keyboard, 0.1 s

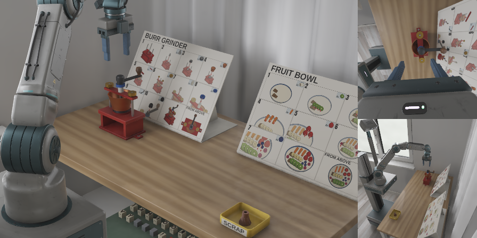R -194 579 1774, 0 100 1, 70 0 72, 70. Camera 858, 0 41 91, 100 -1 0

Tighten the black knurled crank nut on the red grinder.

> a5 r11 s20 q9
